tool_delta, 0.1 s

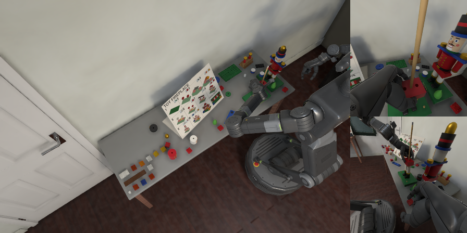R 769 1505 1021, -9 87 -49, -98 0 18, 24, tips 15 20 124, 15 74 126, 7 43 74, -10 40 66, -22 39 59. L 457 1512 984, 53 78 33, 54 -1 -84, 28, tips 15 -17 124, 16 -75 125, 7 -45 63, -10 -42 56, -22 -42 51. Base. Camera 1684, -7 89 45, 100 8 0

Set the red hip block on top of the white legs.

R500500500500500500501t500500500i500500500m500501500r500500500l500500500 L500500500500500500485t504476494i502523495m500500500r500500500l500500500 B500500500
